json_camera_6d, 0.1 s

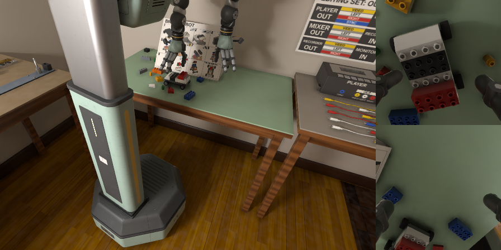R 169 -314 1057, -6 77 63, 30 62 -73, 100, tips 0 -59 145, 23 103 129, 0 58 147, -23 103 129. L -61 -320 1127, -6 77 63, 67 -44 60, 80, tips 0 50 145, 23 -95 136, 0 -47 146, -23 -94 136. Base. Camera 1299, 7 -78 -63
{"right": {"position": [0.169, -0.314, 1.057], "rotation": [0.953, -0.142, 0.269, 0.297, 0.619, -0.727], "gripper": 0.100, "thumb": [0.000, -0.059, 0.145], "index": [0.023, 0.103, 0.129], "middle": [0.000, 0.058, 0.147], "ring": [-0.023, 0.103, 0.129]}, "left": {"position": [-0.061, -0.320, 1.127], "rotation": [-0.742, -0.458, 0.489, 0.667, -0.436, 0.604], "gripper": 0.080, "thumb": [0.000, 0.050, 0.145], "index": [0.023, -0.095, 0.136], "middle": [0.000, -0.047, 0.146], "ring": [-0.023, -0.094, 0.136]}, "base": [0.000, 0.000, 0.000]}

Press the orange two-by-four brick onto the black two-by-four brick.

{"right": {"position": [0.168, -0.314, 1.058], "rotation": [0.953, -0.143, 0.268, 0.297, 0.618, -0.728], "gripper": 0.100, "thumb": [0.000, -0.060, 0.145], "index": [0.023, 0.102, 0.129], "middle": [0.000, 0.058, 0.147], "ring": [-0.023, 0.102, 0.129]}, "left": {"position": [-0.094, -0.341, 1.150], "rotation": [-0.477, -0.577, 0.663, 0.876, -0.258, 0.407], "gripper": 0.076, "thumb": [0.000, 0.048, 0.145], "index": [0.023, -0.101, 0.130], "middle": [0.000, -0.046, 0.146], "ring": [-0.023, -0.102, 0.130]}, "base": [0.000, 0.000, 0.000]}
